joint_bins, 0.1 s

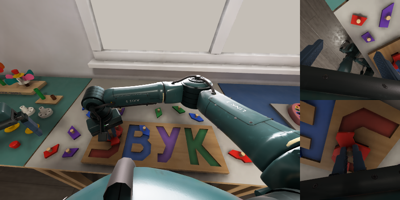R joints 77 -1 -90 86 -103 90 -113, 386 97 49, 1 0 -100, -34 94 0, 13. L joints 97 83 -88 126 -84 97 -108, 337 347 169, -1 0 -100, 48 -88 0, 110. Torso joints 297. Base. Camera 110 -15 490, 71 -14 -69, -19 -98 0

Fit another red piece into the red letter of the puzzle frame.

127 128 127 128 127 127 128 0 128 128 128 128 128 128 128 255 128 128 128 128
